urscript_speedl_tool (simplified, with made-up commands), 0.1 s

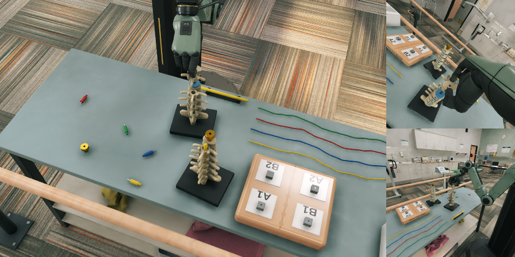R 7 829 835, 6 100 -4, -14 -3 -99, 12, tips 22 34 130, 23 76 131, 8 54 76, -14 51 68. Base. Camera 1097, 0 81 59, 100 -1 0

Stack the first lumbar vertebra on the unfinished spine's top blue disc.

speedl(in_tool([-0.005, 0.000, 0.048, 0.00, 0.00, 0.00]), a=5)
rq_move(255)
set_thumb([0.000, 0.000, 0.000])
set_index([0.000, 0.000, 0.000])
set_middle([0.000, 0.000, 0.000])
set_ring([0.000, 0.000, 0.000])
set_base([0.000, 0.000, 0.00])
